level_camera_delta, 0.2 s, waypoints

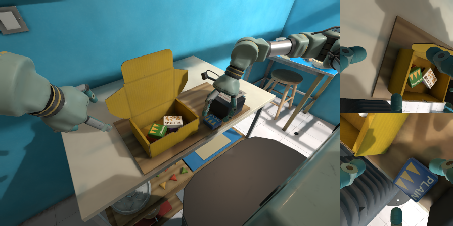R 157 424 464, -37 88 -28, 71 47 53, 91, tips 0 -52 147, 47 27 147, -46 27 147. L -220 295 311, 0 82 57, 1 -57 82, 86, tips 0 51 147, 44 -25 147, -44 -25 147. Base. Camera 503, -2 67 74, 100 3 0

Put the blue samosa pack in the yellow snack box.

R497526498500501500494t500501500i497498500m503498500 L500500500500500500501t500500500i500500500m500500500 B500500500
